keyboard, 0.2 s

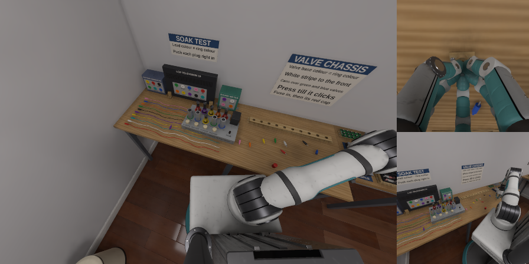R 809 816 253, -1 100 1, -28 -1 96, 2, tips 0 -9 146, 8 -3 145, 5 7 145, -5 8 146, -9 -3 145. Base. Camera 858, 0 84 55, 100 0 0

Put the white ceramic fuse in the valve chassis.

> a1 r10 x2
